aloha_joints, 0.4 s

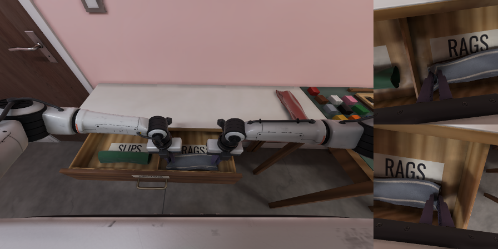R joints 70 39 -101 111 67 -70 77, 372 -135 698, 0 6 -100, -2 -100 -6, 12. L joints 75 28 -107 105 -109 67 -100, 379 76 698, 0 -6 -100, -2 -100 6, 13. Torso joints 313. Base. Head 0 52. Camera 145 0 1275, 61 0 -79, 0 -100 0
[1.317, 0.483, -1.870, 1.825, -1.897, 1.174, -1.737, 0.10, 1.222, 0.689, -1.770, 1.932, 1.165, -1.229, 1.352, 0.09, 0.313, 0.000, 0.000, 0.000, 0.000, 0.909]

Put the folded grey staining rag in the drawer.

[1.322, 0.496, -1.869, 1.835, -1.894, 1.175, -1.741, 0.10, 1.224, 0.702, -1.769, 1.939, 1.168, -1.229, 1.345, 0.09, 0.313, 0.000, 0.000, 0.000, 0.000, 0.909]
